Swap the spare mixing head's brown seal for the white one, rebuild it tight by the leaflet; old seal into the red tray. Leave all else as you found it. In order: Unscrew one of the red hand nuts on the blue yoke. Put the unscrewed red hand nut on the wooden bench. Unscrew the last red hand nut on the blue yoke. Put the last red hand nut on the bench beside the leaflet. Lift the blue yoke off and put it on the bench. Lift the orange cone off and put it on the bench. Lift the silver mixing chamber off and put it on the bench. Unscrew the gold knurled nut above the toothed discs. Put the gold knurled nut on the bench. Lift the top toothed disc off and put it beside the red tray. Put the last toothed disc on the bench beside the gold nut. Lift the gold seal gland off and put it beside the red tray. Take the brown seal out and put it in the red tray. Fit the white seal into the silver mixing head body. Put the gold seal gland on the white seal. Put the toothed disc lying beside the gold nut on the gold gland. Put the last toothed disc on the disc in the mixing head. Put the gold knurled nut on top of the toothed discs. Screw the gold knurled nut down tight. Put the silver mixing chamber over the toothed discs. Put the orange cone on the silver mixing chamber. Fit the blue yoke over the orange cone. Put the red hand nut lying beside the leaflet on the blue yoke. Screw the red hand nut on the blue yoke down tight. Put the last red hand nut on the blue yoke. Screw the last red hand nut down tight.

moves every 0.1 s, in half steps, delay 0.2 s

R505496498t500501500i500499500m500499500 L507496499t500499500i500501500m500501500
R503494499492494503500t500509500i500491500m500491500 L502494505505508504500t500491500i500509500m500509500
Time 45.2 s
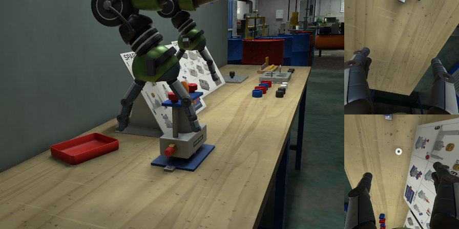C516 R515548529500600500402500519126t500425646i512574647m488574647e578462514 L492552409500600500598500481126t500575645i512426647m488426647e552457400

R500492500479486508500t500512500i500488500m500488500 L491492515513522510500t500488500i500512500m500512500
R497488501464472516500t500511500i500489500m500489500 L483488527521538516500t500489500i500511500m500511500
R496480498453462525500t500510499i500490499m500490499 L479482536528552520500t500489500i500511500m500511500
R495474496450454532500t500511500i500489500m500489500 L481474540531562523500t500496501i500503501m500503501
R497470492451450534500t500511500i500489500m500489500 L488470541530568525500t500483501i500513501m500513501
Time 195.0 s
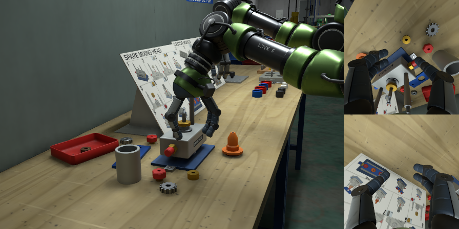C516 R540550558500600500530500405051t500465646i512533647m488533647e615520496 L510568438501600502407502463057t500537645i512464647m488464647e585526382

L448560427496482503500
L458546443498486504500
L470532460498490504500
L481518474499494502500
hold
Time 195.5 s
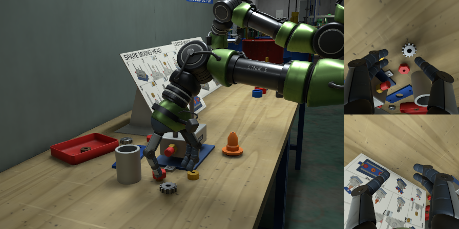C516 R540550557500600500530500405051t500465646i512533647m488533647e615520496 L498582421501600501413502450057t500537645i512464647m488464647e587526386

L498502495
hold
hold
hold
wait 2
L503512499t500495500i500505500m500505500
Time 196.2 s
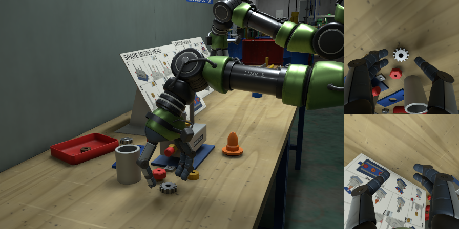C516 R540550557500600500530500405051t500465646i512533647m488533647e615520496 L495585418501600501415501448057t500537645i512464647m488464647e587527387

L503522499
L503530499t500495500i500505500m500505500
L500524500t500495500i500505500m500505500
L500516500t500495500i500506500m500505500
Lt500495500m500505500
Lt500495500i500506500m500505500
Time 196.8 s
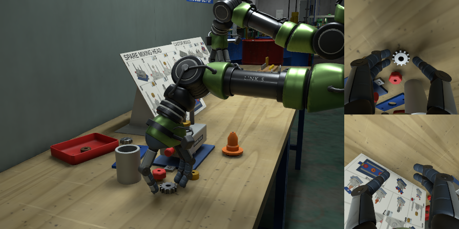C516 R540550557500600500530500405051t500465646i512533647m488533647e615520496 L496589418501600501415501448046t500532645i512469647m488469647e586527387

Lt500495500m500505500
Lt500495500i500506500m500505500
Lt500495500i500506500m500505500
Lt500501500i500502500m500501500
Lt500497499i500503499m500502499
Lt500493498i500505498m500505498
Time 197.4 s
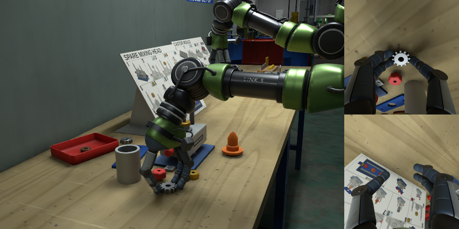C516 R540550557500600500530500405051t500465646i512533647m488533647e615520496 L495590418500600501415501448033t500525646i512475647m488476647e586527387

L503498499t500490497i500507498m500507498
L505474503
L509446509500502500500
L523424526500506500500t500492498
L538420546500512500500
L555424567500518500500
L561430582500522500500
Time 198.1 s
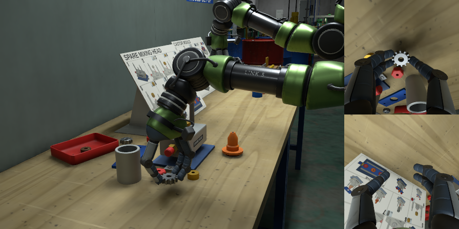C516 R540550557500600500530500405051t500465646i512533647m488533647e615520496 L497583420500600500414501449031t500524645i512476646m488477646e587527386

L567436589501524498500
L568438591501524498500
L568438591501524498500
L568436591501524498500
L565436592501524498500
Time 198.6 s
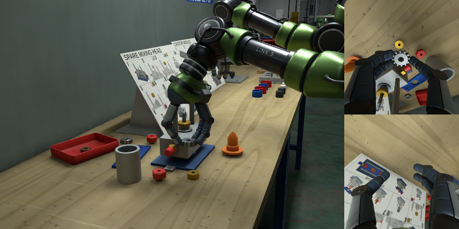C516 R540550557500600500530500405051t500465646i512533647m488533647e615520496 L509568437500600500407500462031t500524645i512476646m488477646e585526382

L554438593501524498500
L515450591501526498500
L471462586501528498500
L437478568501526498500
L426488549503520499500
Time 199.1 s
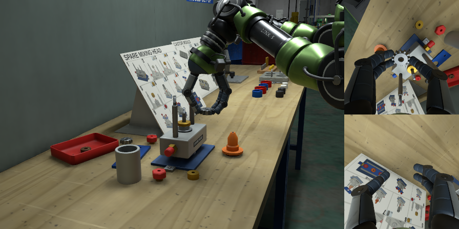C516 R540550557500600500530500405051t500465646i512533647m488533647e615520496 L520555457500600500402500480031t500524645i512476646m488477646e577527389

L437496530502514501500
L456496519502510501500
L478498510
hold
hold
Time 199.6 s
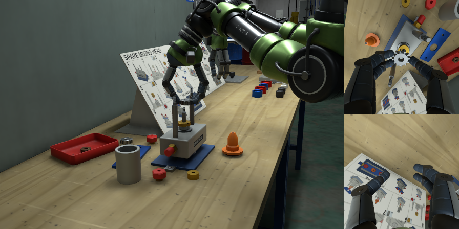C516 R540550558500600500530500405051t500465646i512533647m488533647e615520496 L507553468501600500400501494031t500524645i512476646m488477646e569527401

L501498498
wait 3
L501500498
L503504499501500498500
L503510499
L503514499
